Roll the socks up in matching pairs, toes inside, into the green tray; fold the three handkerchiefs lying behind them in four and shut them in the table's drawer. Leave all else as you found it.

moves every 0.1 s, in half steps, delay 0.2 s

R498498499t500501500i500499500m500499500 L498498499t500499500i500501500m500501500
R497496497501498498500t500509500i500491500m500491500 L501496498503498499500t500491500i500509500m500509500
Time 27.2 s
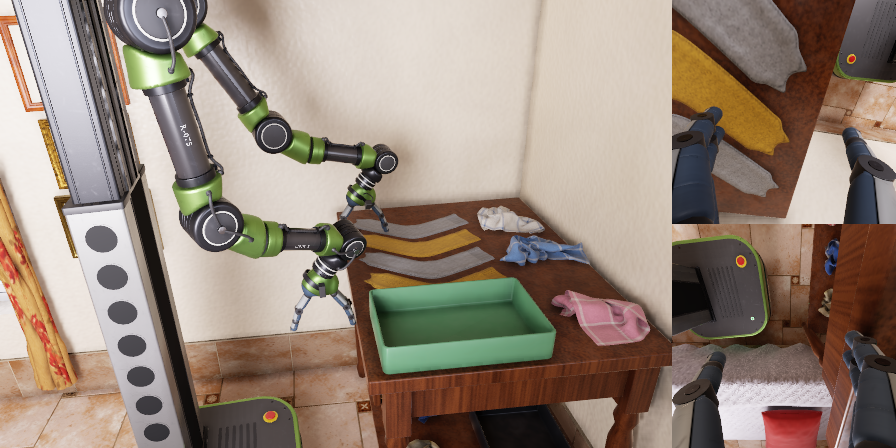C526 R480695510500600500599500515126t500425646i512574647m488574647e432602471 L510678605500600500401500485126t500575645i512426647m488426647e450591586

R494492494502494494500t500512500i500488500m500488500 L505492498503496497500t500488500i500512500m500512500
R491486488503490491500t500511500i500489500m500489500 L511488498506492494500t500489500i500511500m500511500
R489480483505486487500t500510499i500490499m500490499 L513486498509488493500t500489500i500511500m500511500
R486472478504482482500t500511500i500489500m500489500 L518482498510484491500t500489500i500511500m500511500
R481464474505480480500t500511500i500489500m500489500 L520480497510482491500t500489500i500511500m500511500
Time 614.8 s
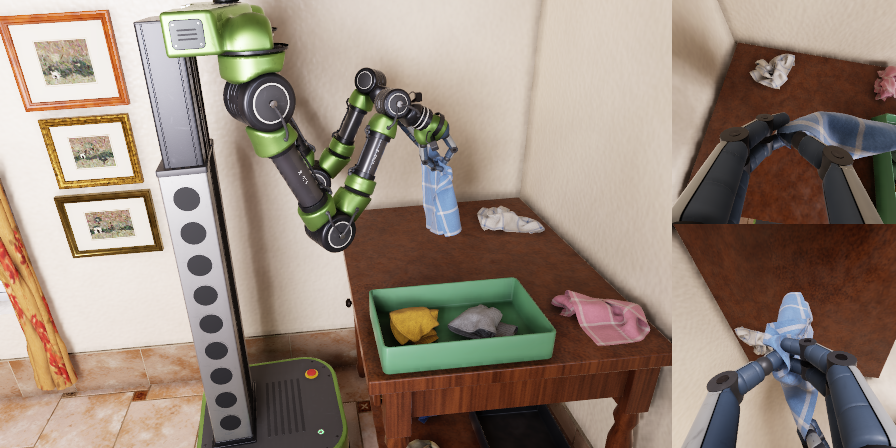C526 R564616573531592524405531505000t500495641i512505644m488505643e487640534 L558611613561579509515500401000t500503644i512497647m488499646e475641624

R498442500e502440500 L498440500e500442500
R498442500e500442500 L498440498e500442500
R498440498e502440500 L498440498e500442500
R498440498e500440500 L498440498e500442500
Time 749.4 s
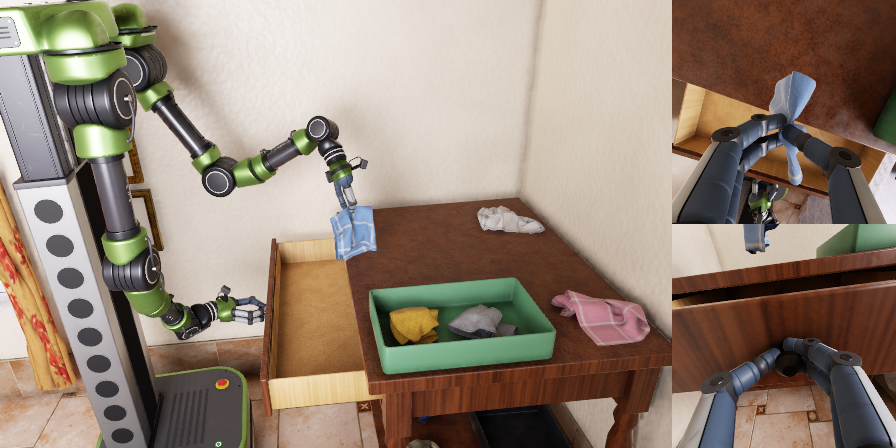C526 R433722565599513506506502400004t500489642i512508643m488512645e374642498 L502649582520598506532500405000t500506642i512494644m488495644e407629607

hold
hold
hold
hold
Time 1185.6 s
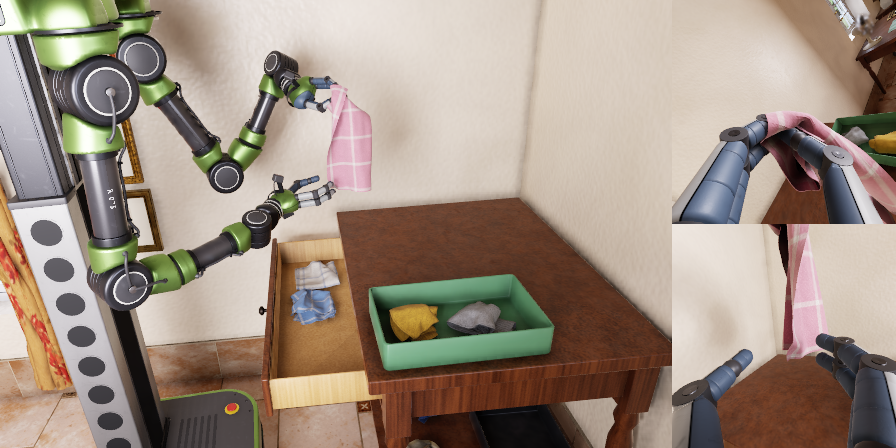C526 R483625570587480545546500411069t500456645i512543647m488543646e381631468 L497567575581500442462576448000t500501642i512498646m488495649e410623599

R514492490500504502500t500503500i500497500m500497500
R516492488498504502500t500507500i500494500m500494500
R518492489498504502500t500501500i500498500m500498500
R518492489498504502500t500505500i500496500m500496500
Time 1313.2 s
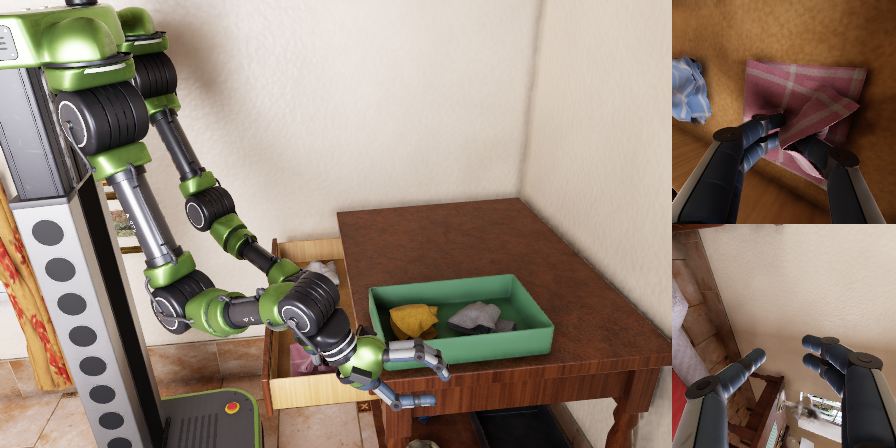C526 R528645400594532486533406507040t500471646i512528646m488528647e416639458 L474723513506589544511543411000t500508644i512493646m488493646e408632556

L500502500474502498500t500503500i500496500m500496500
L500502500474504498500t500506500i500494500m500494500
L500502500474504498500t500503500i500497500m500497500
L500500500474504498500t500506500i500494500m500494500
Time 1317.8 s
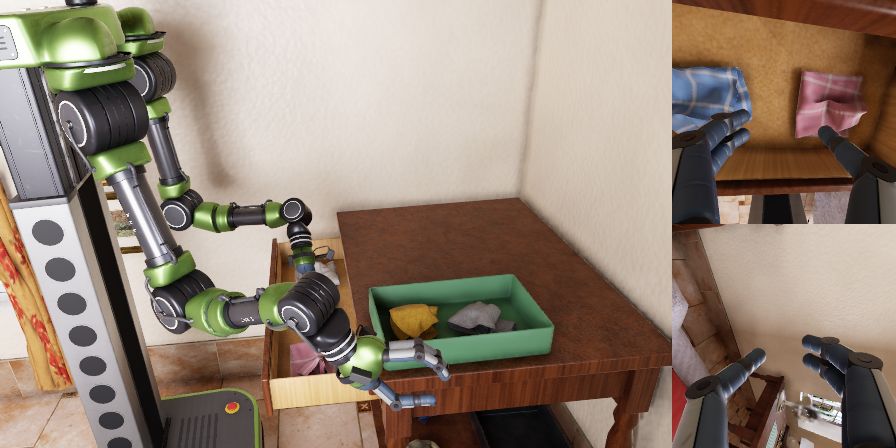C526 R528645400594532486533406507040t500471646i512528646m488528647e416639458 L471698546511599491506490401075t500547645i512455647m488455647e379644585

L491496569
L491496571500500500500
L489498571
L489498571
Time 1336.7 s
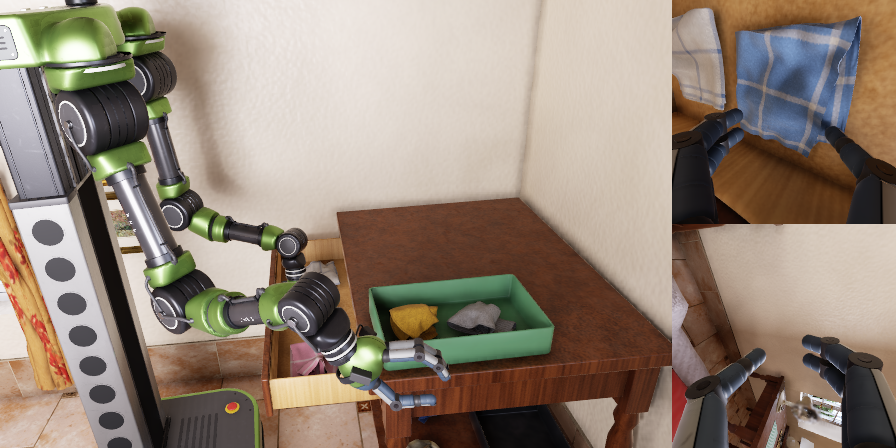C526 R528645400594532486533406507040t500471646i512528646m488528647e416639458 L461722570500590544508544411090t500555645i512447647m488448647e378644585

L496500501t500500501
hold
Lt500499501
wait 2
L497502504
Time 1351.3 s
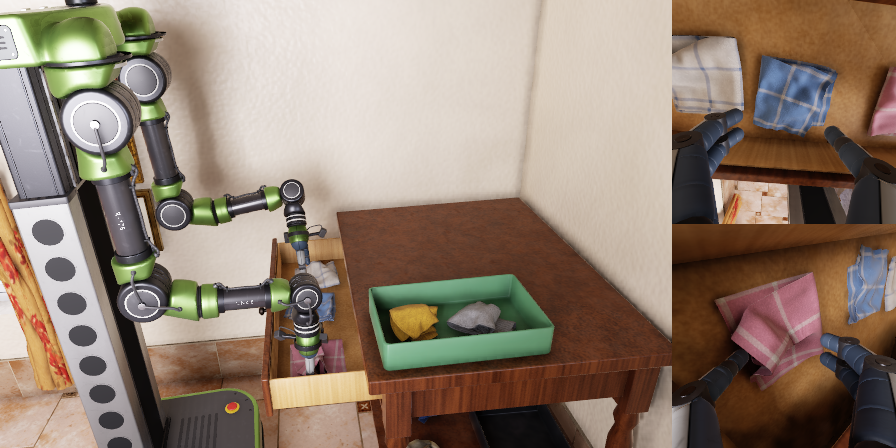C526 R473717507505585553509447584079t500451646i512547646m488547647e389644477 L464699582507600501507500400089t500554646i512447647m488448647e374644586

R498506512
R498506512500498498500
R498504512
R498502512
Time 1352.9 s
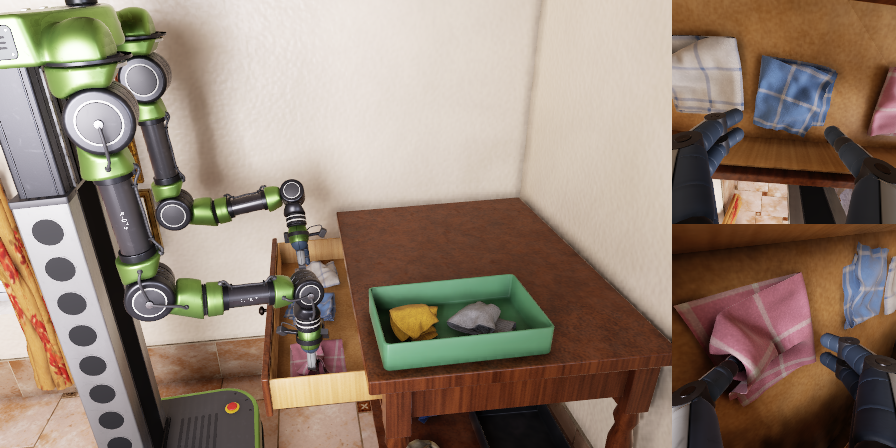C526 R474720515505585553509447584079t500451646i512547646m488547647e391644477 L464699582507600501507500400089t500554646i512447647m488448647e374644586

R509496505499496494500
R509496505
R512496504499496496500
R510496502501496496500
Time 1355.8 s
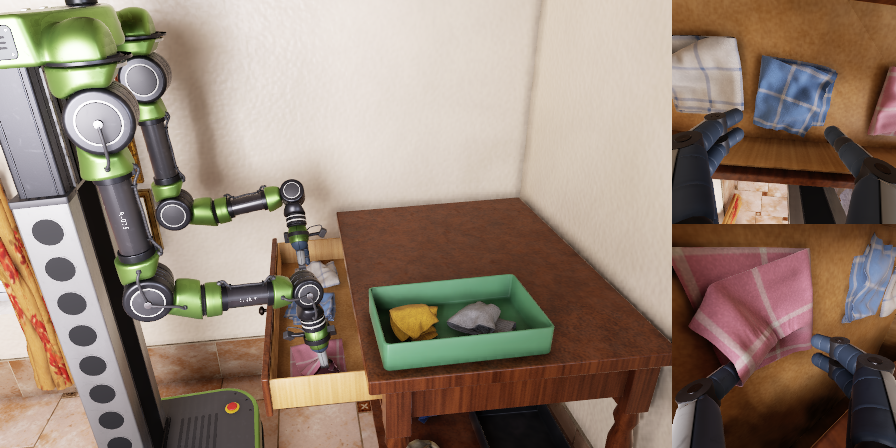C526 R480719514512584553492448585057t500463645i512537646m488538646e390644477 L464699582507600501507500400089t500554646i512447647m488448647e374644586

R499502492t500507499i500495500m500495500
R497502493t500516496i500487498m500487498
R497502491t500504500i500496500m500495500
R497502493t500501501i500498500m500498500
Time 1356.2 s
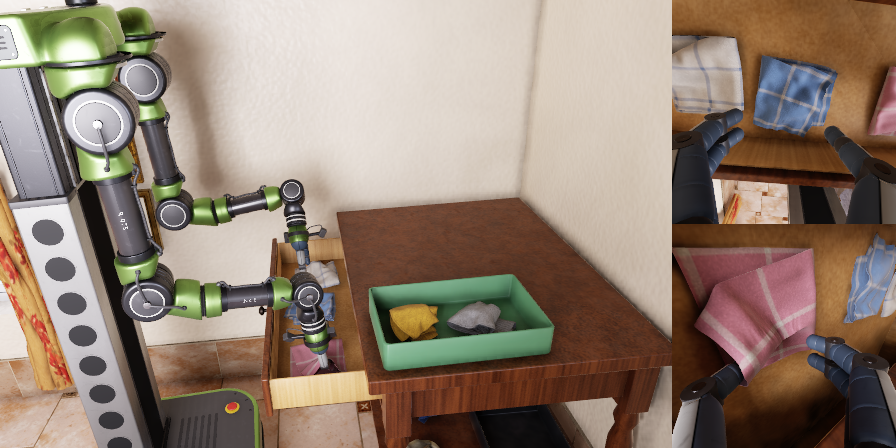C526 R480719513512584553492448585047t500468645i512532646m488533647e390644477 L464699582507600501507500400089t500554646i512447647m488448647e374644586

R497502493t500504500i500495500m500495500
R497502493t500500502i500498501m500498501
R499502494t500504500i500497500m500496500
R499502492t500513496i500489497m500489497
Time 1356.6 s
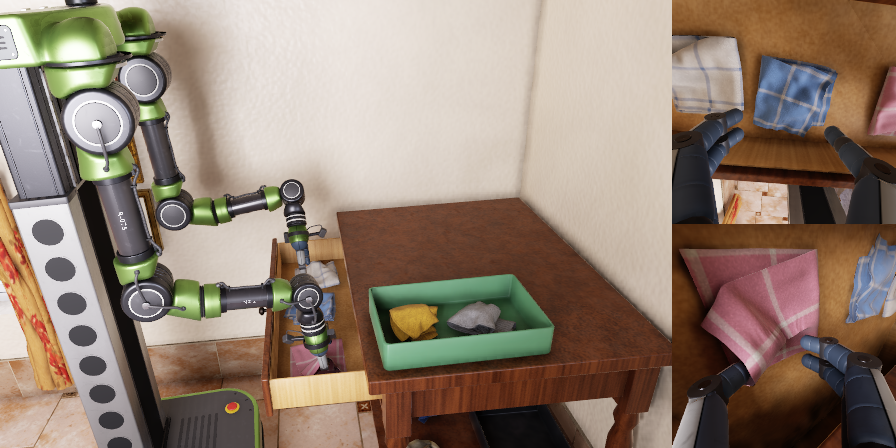C526 R480720512512584553492448585033t500476644i512525646m488526646e390644477 L464699582507600501507500400089t500554646i512447647m488448647e374644586

R499502492t500503500i500496500m500495500
R497500491i500497501
R497500493t500501500i500499500m500499500
R497500493t500500501i500499501m500498501
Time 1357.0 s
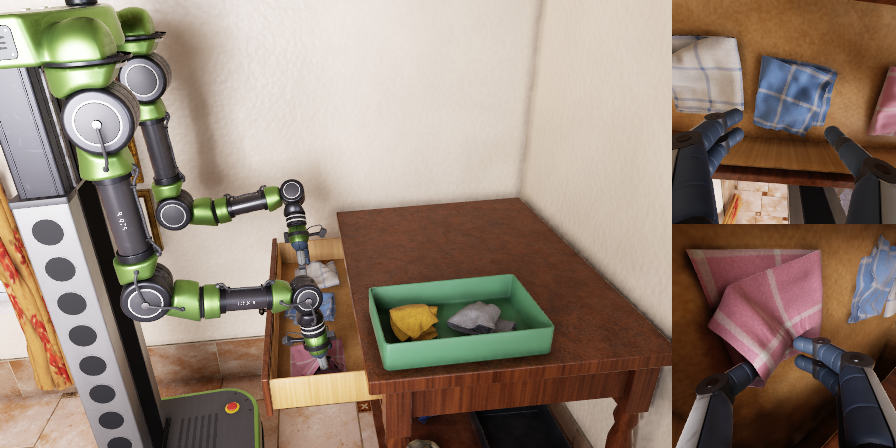C526 R480720511512584553492448585015t500485643i512517645m488517645e390644477 L464699582507600501507500400089t500554646i512447647m488448647e374644586

R499502494t500504499i500497499m500497499
R499502492t500512496i500490497m500490497
R497502491t500502501i500496500m500496500
R497502493t500500502
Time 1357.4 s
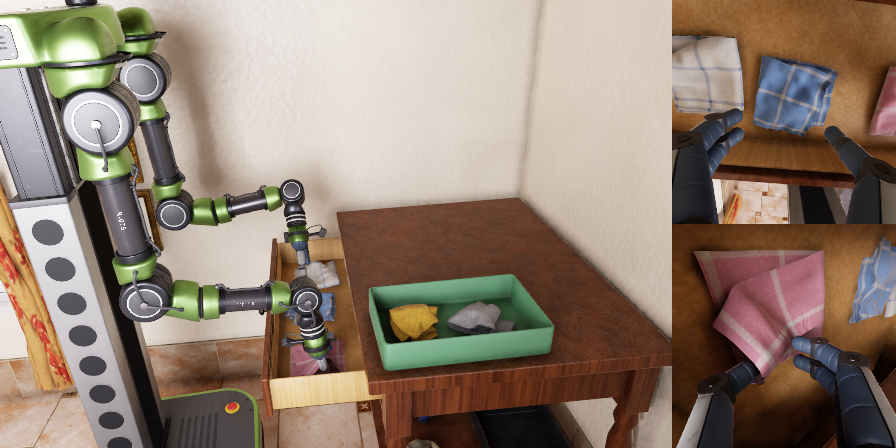C526 R480721510512584553492448585016t500484644i512517646m488517646e389644477 L464699582507600501507500400089t500554646i512447647m488448647e374644586

R497502493t500498503i500500502m500500502
R499502494t500502501i500498501m500497501
R499502494t500504501i500497501
Rt500505500i500496500m500495500
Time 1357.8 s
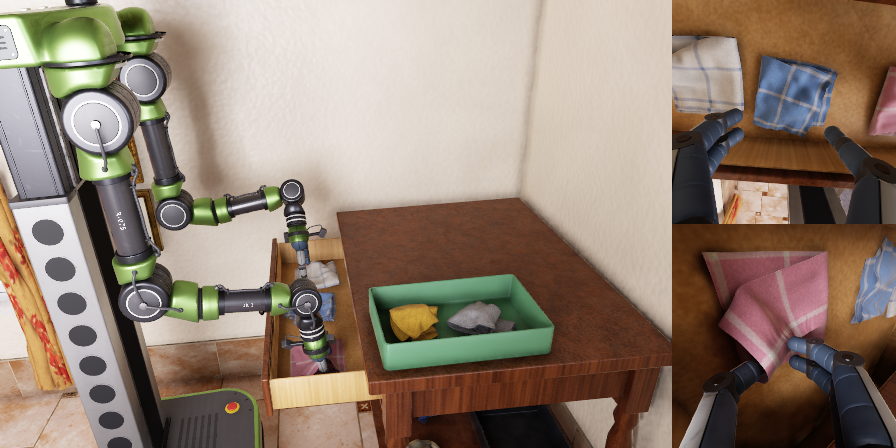C526 R479721509512584553492448585008t500487645i512513646m488512646e389644477 L464699582507600501507500400089t500554646i512447647m488448647e374644586

R499500496t500505500i500495500m500495500
Rt500506500i500495500m500495500
Rt500505500i500495500m500495500
Rt500505500i500495500m500495500
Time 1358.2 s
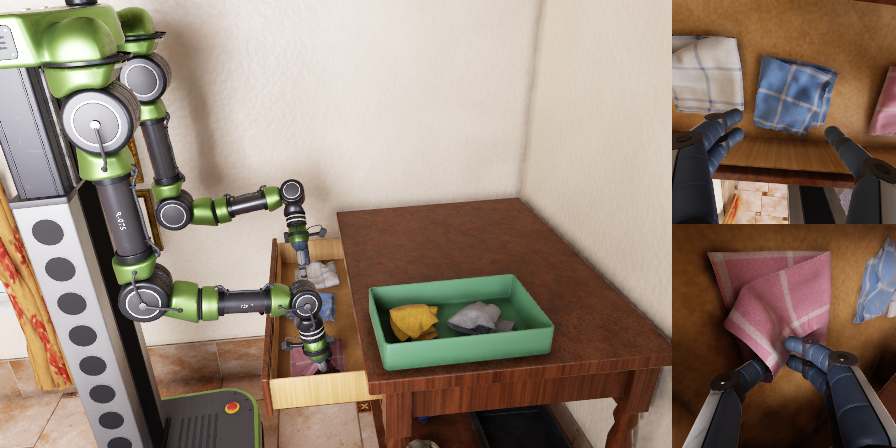C526 R479722508512584553492448585000t500492646i512509647m488508647e389644477 L464699582507600501507500400089t500554646i512447647m488448647e374644586

Rt500503499i500493499m500493499
Rt500506497i500496498m500495498
Rt500519490i500486493m500485493
Rt500530482i500478488m500477487
Rt500534476i500473484m500473483
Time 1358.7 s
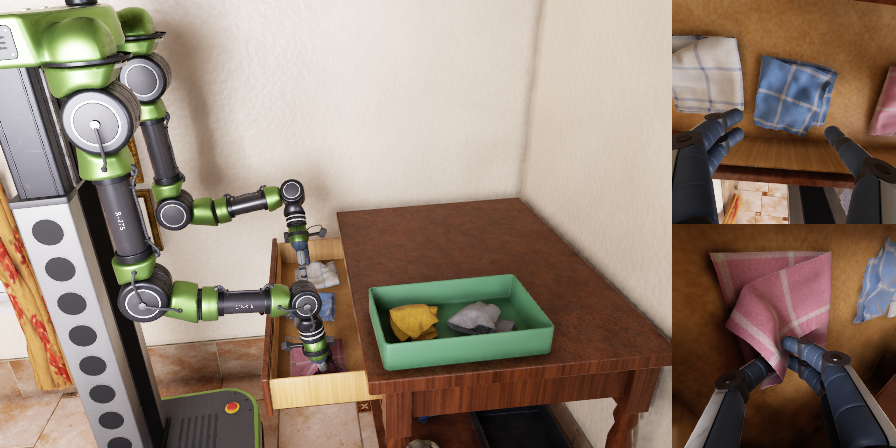C526 R479722508512584553492448585000t500493647i512506648m488506648e389644477 L464699582507600501507500400089t500554646i512447647m488448647e374644586

Rm500473484
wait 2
R498494502502500500500
R497490504504498503500
R495482507508498503500
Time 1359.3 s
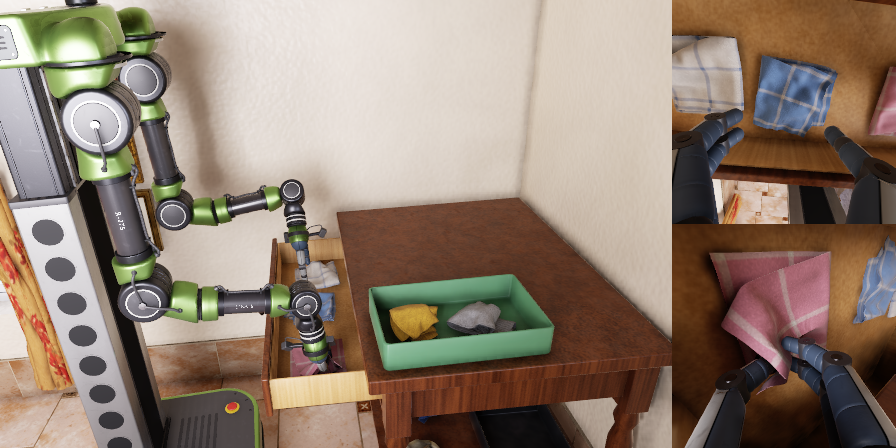C526 R479722508512584553492448585000t500496646i512506647m488504647e389644477 L464699582507600501507500400089t500554646i512447647m488448647e374644586

R495478509511496506500
R494474511513496506500
R494472513515496506500
R494470515517494507500
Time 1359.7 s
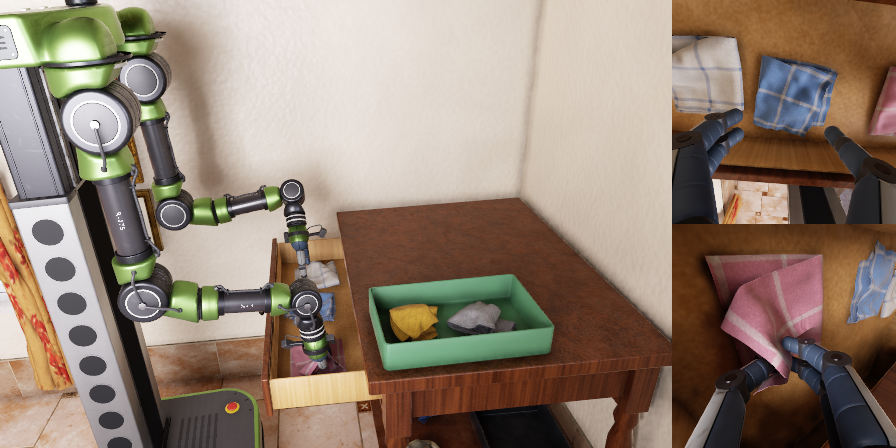C526 R479720509510582556492445583000t500496646i512506647m488504647e389644477 L464699582507600501507500400089t500554646i512447647m488448647e374644586

R492470515519494509500
R494472515519494507500
R494474513519496507500
R494476513519496505500
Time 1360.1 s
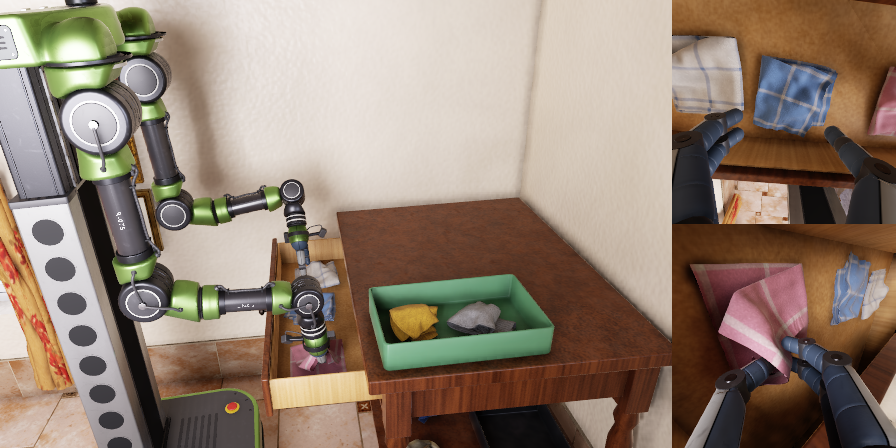C526 R478715511506578563492438578000t500496646i512506647m488504647e390644477 L464699582507600501507500400089t500554646i512447647m488448647e374644586

R494478513521498505500
R494480515521498505500
R496480516521498505500
R496480514519498505500
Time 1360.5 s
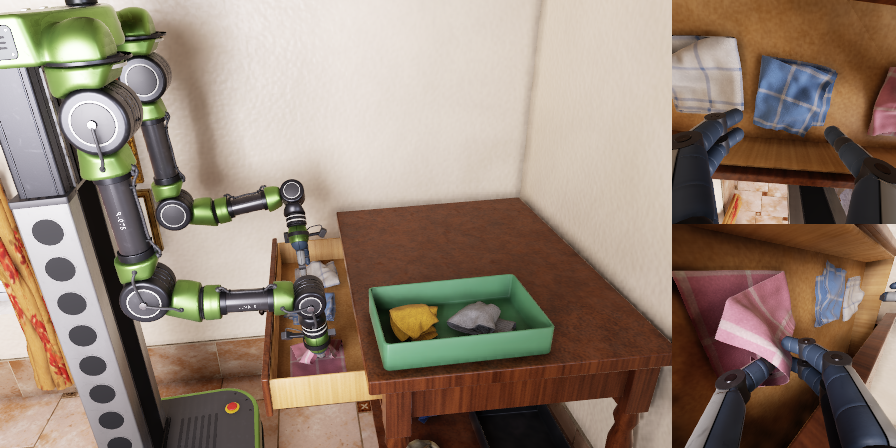C526 R477711513502571571493430571000t500496646i512506647m488504647e390644477 L464699582507600501507500400089t500554646i512447647m488448647e374644586

R496480514519496505500
R496482514520496503500
R496484514522496503500
R496484514522498503500
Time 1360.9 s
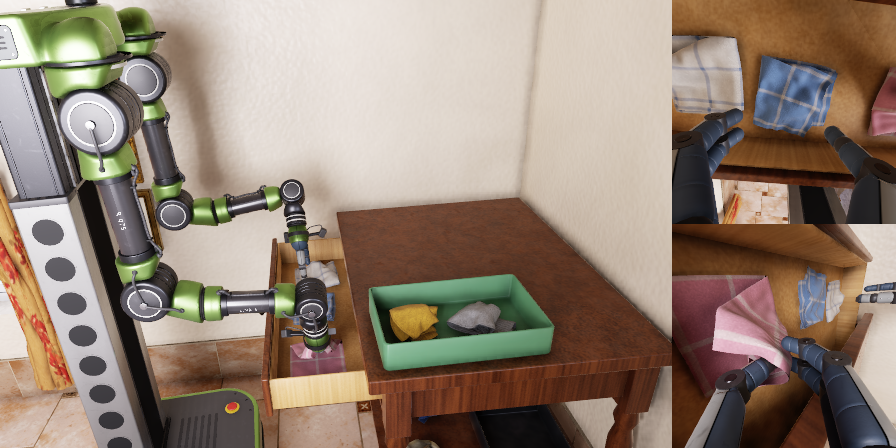C526 R477708516499563578494422563000t500496646i512506647m488504647e391644477 L464699582507600501507500400089t500554646i512447647m488448647e374644586

R496486514519498505500
R496486514519498505500
R496488514519498505500
R496492512518498503500
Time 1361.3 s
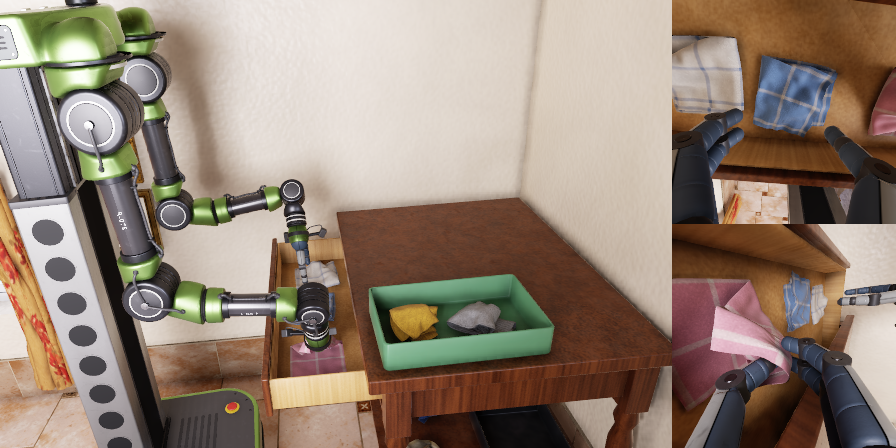C526 R476706518496554584495416553000t500496646i512506647m488504647e392644477 L464699582507600501507500400089t500554646i512447647m488448647e374644586

R496494512516498502500
R497496510514498502500
R497496508512498502500
hold
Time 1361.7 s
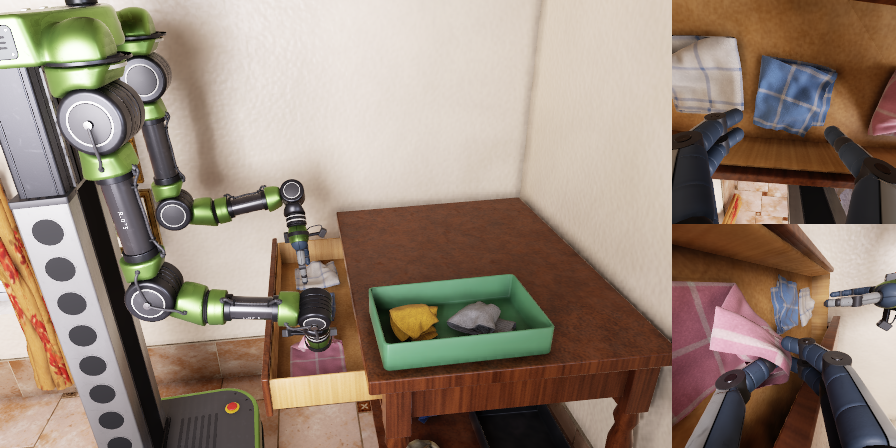C526 R476704520494545589496411545000t500496646i512506647m488504647e394644477 L464699582507600501507500400089t500554646i512447647m488448647e374644586

R498498502504500501500
R498498500
hold
hold
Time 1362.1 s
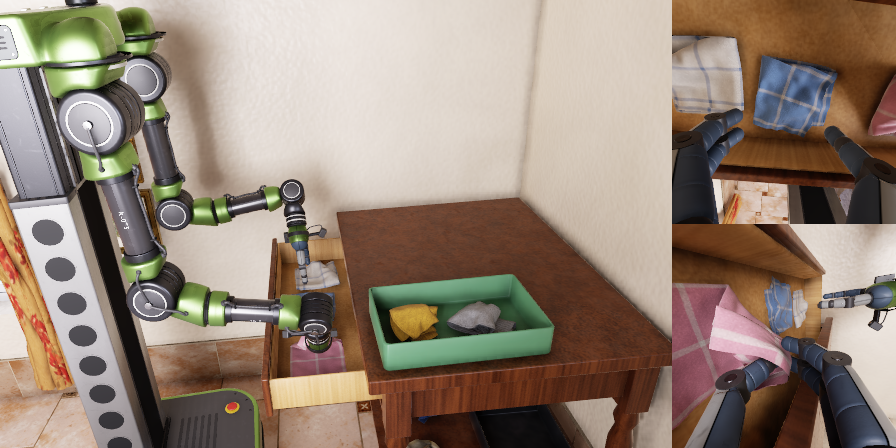C526 R475704521493541591497409541000t500496646i512506647m488504647e395644477 L464699582507600501507500400089t500554646i512447647m488448647e374644586

R498498500499500496500
R498500498499500492500
R499500496498500486500
R499500496499502482500
R501500494499502480500
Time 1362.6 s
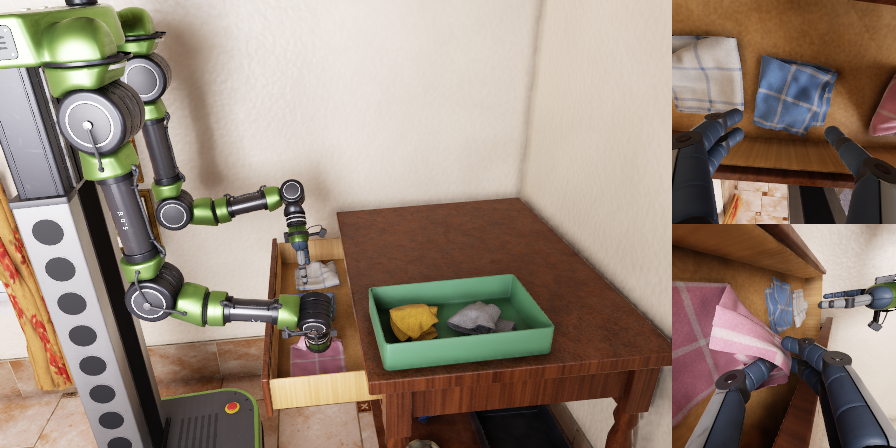C526 R475704521494541591495409541000t500496646i512506647m488504647e394644477 L464699582507600501507500400089t500554646i512447647m488448647e374644586

R501500494499502478500
R501500494498500475500
R499500494498502475500
R501500494498502473500
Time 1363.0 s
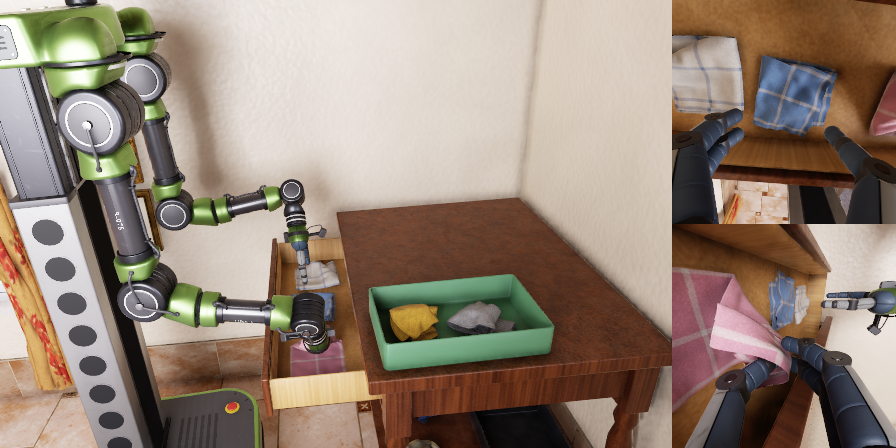C526 R476704520500542591485410542000t500496646i512506647m488504647e390644477 L464699582507600501507500400089t500554646i512447647m488448647e374644586

R501500494498502475500
R501502494498502475500
R501502494498500475500
R499502494498500475500
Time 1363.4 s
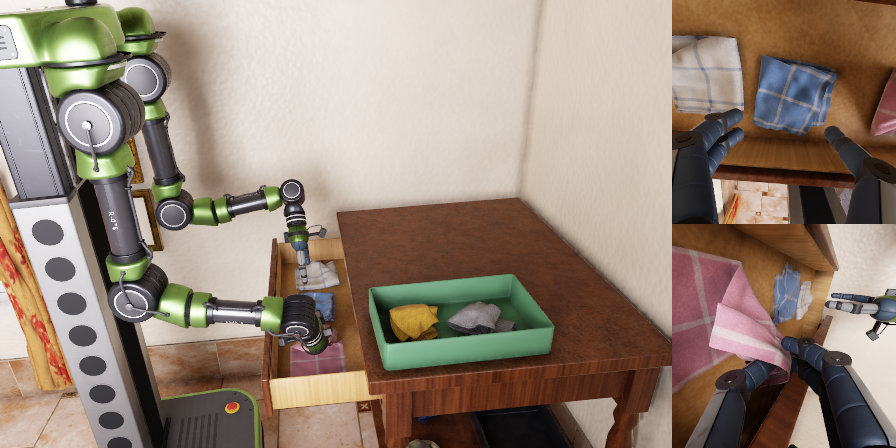C526 R476704519506543590474414543000t500496646i512506647m488504647e385644477 L464699582507600501507500400089t500554646i512447647m488448647e374644586

R501500494500500476500
R499500496499502478500t500532478
R499500496500502484500
R498500498500502488500
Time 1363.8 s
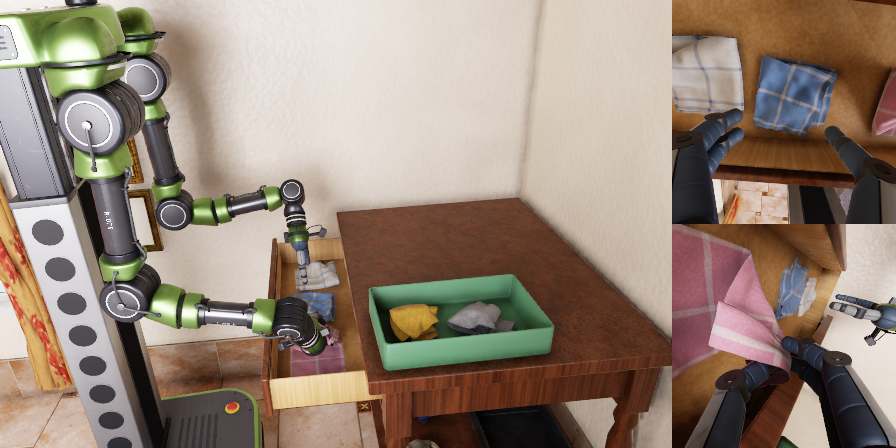C526 R477705518511543590463418544000t500496646i512506647m488504647e381644477 L464699582507600501507500400089t500554646i512447647m488448647e374644586

hold
hold
hold
R500498500500500500500
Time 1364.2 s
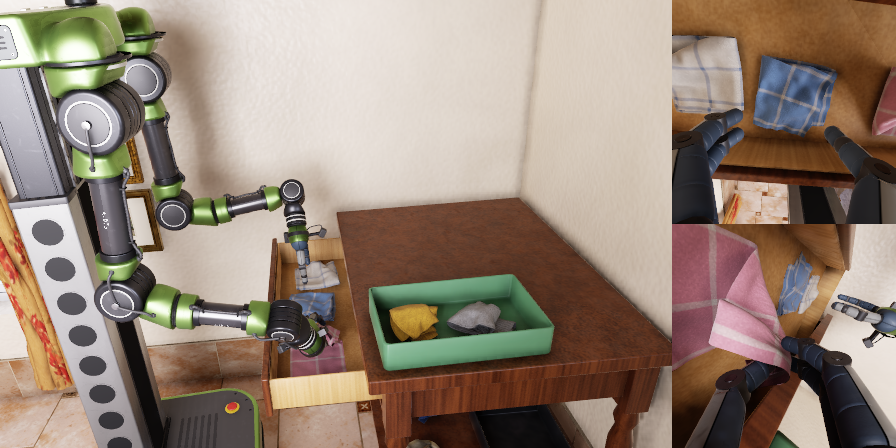C526 R477705518515542590458420544000t500496646i512506647m488504647e378644477 L464699582507600501507500400089t500554646i512447647m488448647e374644586

hold
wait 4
R498498502500500502500 L499498508500500498500
R497494506499500504500 L498498514
R497492510501498508500 L496498526501500496500
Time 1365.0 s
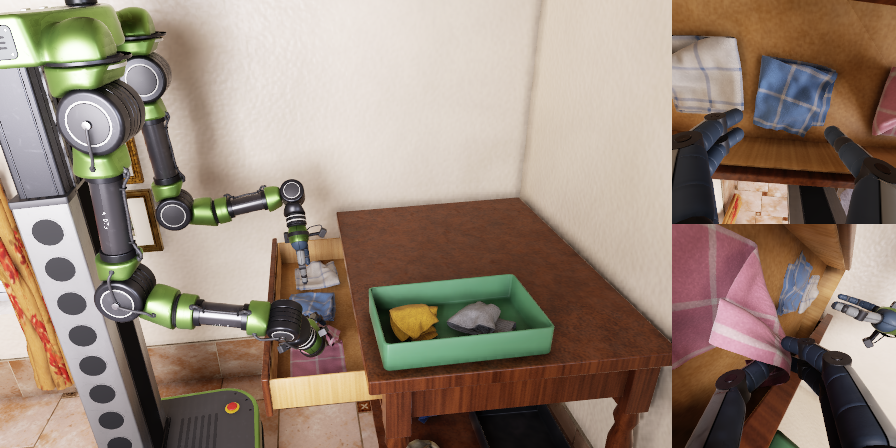C526 R477705518515542590458420544000t500496646i512506647m488504647e378644477 L464699582507600501507500400089t500554646i512447647m488448647e374644586

R496488514500498510500 L493496533501500496500
R497486518502498514500 L492496541501500494500
R497484522502498516500 L491494545501500494500
R496484524503498519500 L492494549501500494500
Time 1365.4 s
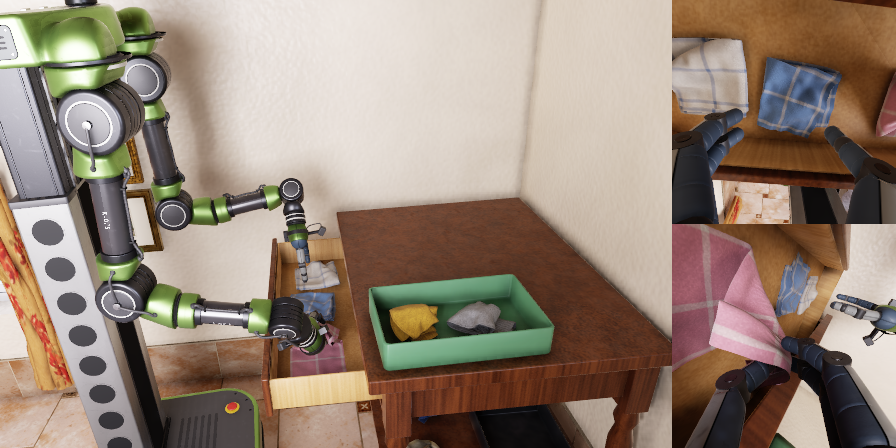C526 R477704519513542590461419544000t500496646i512506647m488504647e379644477 L464698585508600501507500400089t500554646i512447647m488448647e373644586

R496482526503498519500 L492494549501500494500
R496484526503498521500 L492494551501500494500
R496484528501498520500 L490494551501500494500
R496486528501498520500 L492494551501500494500
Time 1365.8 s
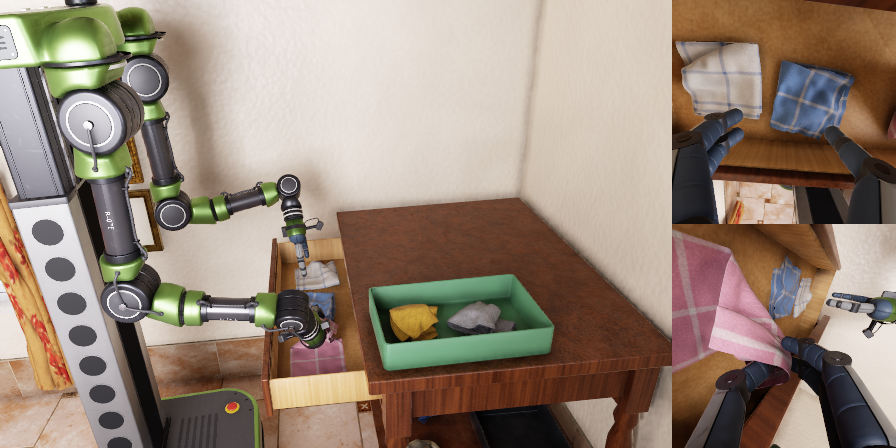C526 R476702523508542590468415543000t500496646i512506647m488504647e382644477 L463698593511599501507500400089t500554646i512447647m488448647e372644586

R495486530503498521500 L492494549501500494500
R495488530503498521500 L492494549501500494500
R497488530503498521500 L492494549501500494500
R497490530503500521500 L490494549501500494500
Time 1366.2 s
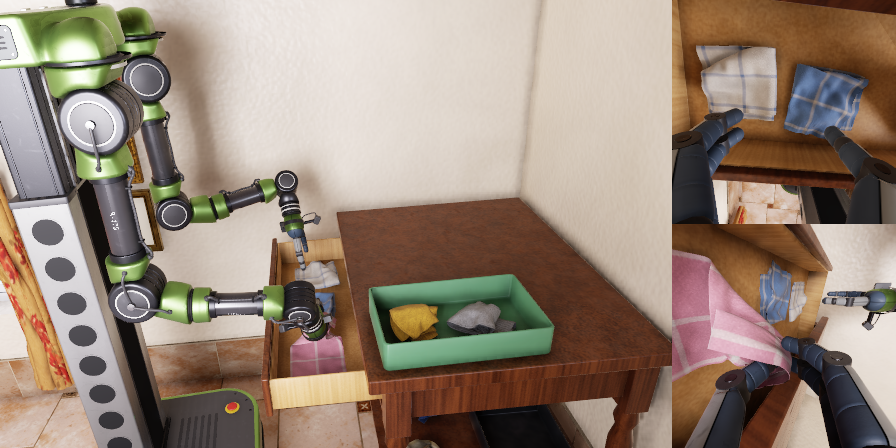C526 R476699527503542591477412542000t500496646i512506647m488504647e385644477 L462697600515599501507500400089t500554646i512447647m488448647e372644586

R495492530503500523500 L492494549501500494500
R495494530503500523500 L491494547501500494500
R495494530501500520500 L491494545501500494500
R495496530501502520500 L492496537
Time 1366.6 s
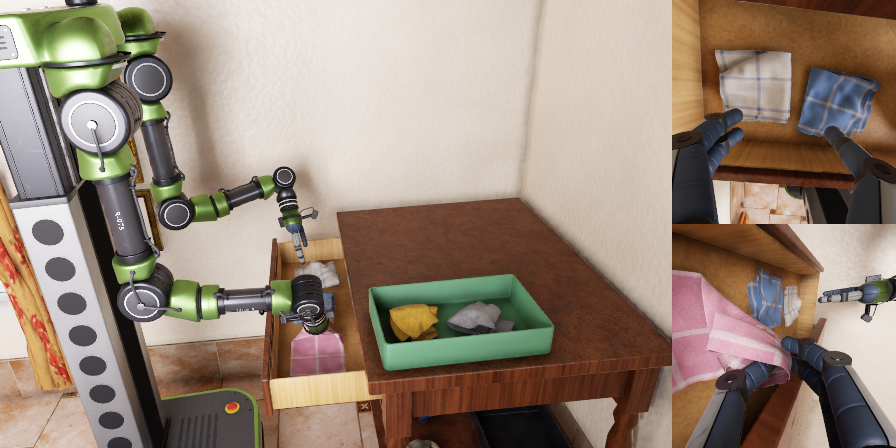C526 R475698532498541591488409540000t500496646i512506647m488504647e390644477 L461696608518598501507500400089t500554646i512447647m488448647e373644586

R495496532501502520500 L495496530501500496500
R495496532501502520500
R495496532501502520500 L497498510
R495496534503502523500
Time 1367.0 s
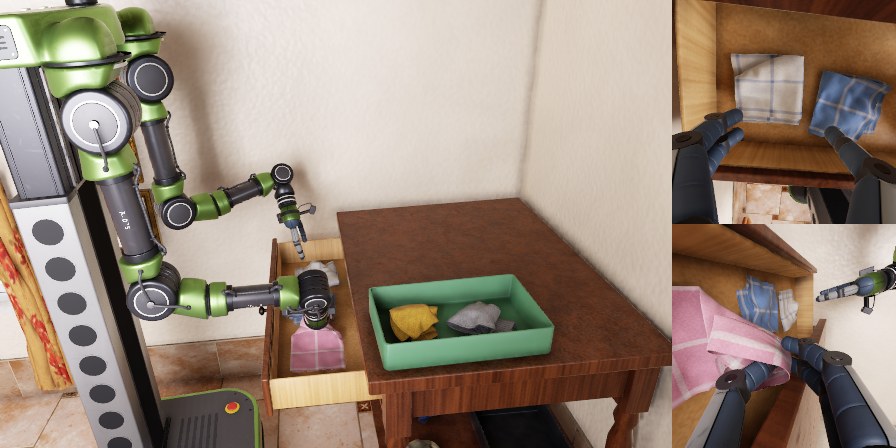C526 R475697536494540592498408540000t500496646i512506647m488504647e394644478 L460696615521598501507500400089t500554646i512447647m488448647e374644587

R495496534503504523500
R495498534501502522500
R497498536501502520500
R497500536501504520500
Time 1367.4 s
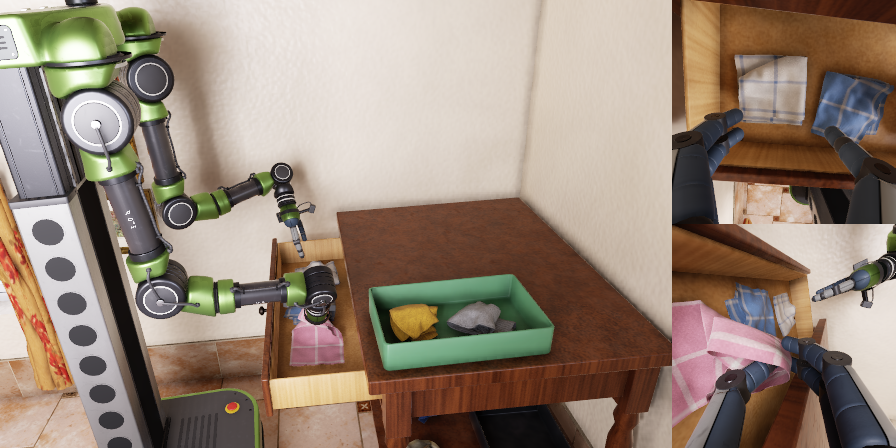C526 R474697542491538592509408539000t500496646i512506647m488503647e398644479 L460696616521598501507500400089t500554646i512447647m488448647e374644587

R497502534501504518500m500475485
R497502532500506516500
R496502528500504514500
R496502524500504512500
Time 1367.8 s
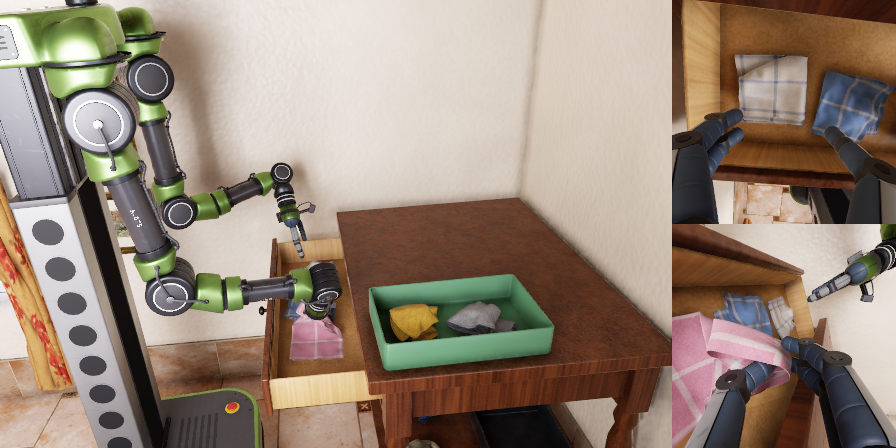C526 R473697547488536592520410538000t500496646i512506647m488503647e402644480 L460696616521598501507500400089t500554646i512447647m488448647e374644587

R497502520500504510500
R498502512
hold
hold
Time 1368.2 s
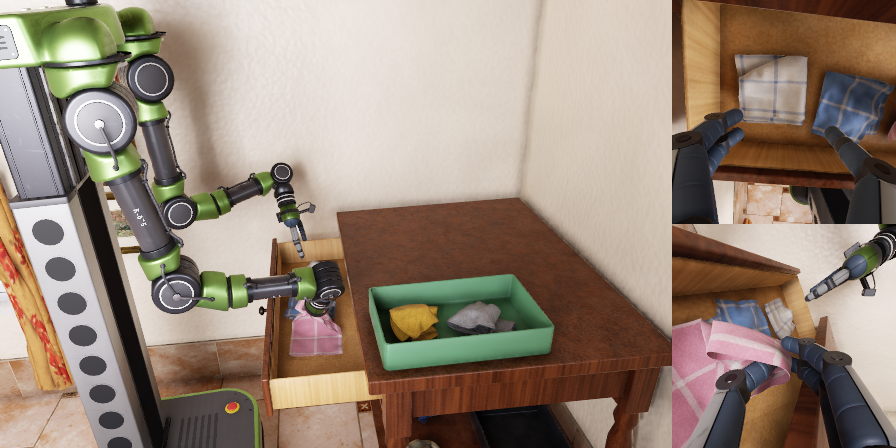C526 R473697551488536593527411538000t500496646i512506647m488503647e404643481 L460696616521598501507500400089t500554646i512447647m488448647e374644587

hold
R499498496
R499498492
R500500484
R499500480500498500500
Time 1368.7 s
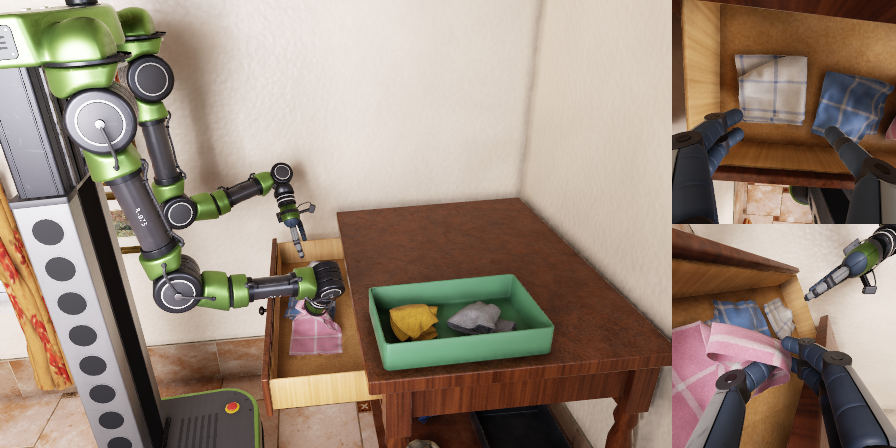C526 R473698552488535593529412537000t500496646i512506647m488503647e405643482 L460696616521598501507500400089t500554646i512447647m488448647e374644587

R500500474
R500502472
R501502470
R501502470
